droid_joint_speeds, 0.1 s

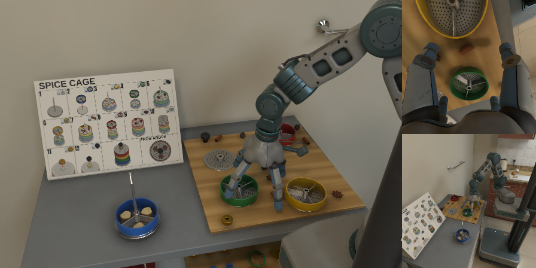R joints 49 -98 25 118 -2 32 -59, 402 154 62, 4 8 -100, -33 94 6, 160, tips 0 -94 157, 94 0 158, 0 93 157, -94 0 158. Torso joints 575. Base. Camera -318 449 744, 81 -16 -56, -20 -98 -1

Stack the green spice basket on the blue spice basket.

[-0.04, 0.04, 0.23, 0.00, 0.00, -0.22, -0.01, 0.00, 0.000, 0.000, 0.000, 0.000, 0.000, 0.000, 0.000, 0.000, 0.000, 0.000, 0.000, 0.000, 0.000, 0.000, 0.000, 0.00]
